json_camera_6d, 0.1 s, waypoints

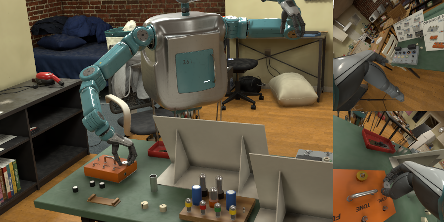R -169 205 1821, 4 95 31, 96 -12 24, 17, tips 15 31 124, 24 62 125, 6 63 125. L 533 -336 1952, 6 95 31, -41 -26 88, 96, tips 15 12 123, 21 -106 124, 4 -106 125. Base. Camera 807, -6 -95 -31
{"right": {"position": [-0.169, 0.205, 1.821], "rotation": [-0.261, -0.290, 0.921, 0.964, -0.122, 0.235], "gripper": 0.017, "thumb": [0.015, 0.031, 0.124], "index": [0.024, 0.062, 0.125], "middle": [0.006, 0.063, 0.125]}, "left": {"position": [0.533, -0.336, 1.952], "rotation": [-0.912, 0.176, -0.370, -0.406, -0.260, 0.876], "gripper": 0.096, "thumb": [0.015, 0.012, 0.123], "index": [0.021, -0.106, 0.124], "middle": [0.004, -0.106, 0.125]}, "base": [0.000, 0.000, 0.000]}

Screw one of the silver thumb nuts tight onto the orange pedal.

{"right": {"position": [-0.169, 0.205, 1.820], "rotation": [0.009, -0.310, 0.951, 0.999, -0.046, -0.024], "gripper": 0.002, "thumb": [0.016, 0.040, 0.121], "index": [0.023, 0.056, 0.123], "middle": [0.006, 0.055, 0.122]}, "left": {"position": [0.533, -0.336, 1.953], "rotation": [-0.912, 0.177, -0.370, -0.406, -0.260, 0.876], "gripper": 0.096, "thumb": [0.015, 0.012, 0.123], "index": [0.021, -0.106, 0.124], "middle": [0.004, -0.106, 0.125]}, "base": [0.000, 0.000, 0.000]}
